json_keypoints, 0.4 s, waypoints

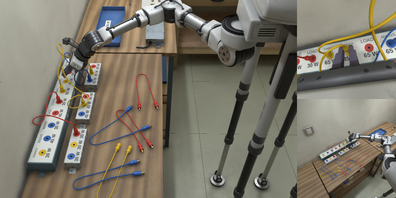R 935 -113 925, 67 1 -74, 2 -100 0, 14. Base. Camera 516 976 1804, 3 -73 -69, -100 -4 -1
{"arm": {"points": [854.5, -114.1, 1013.8, 934.7, -95.9, 924.8, 935.2, -129.4, 924.8]}, "base": [0.0, 0.0, 0.000]}

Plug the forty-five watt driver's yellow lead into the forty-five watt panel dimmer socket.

{"arm": {"points": [854.5, -115.3, 996.2, 934.7, -103.6, 907.1, 935.1, -124.1, 907.1]}}
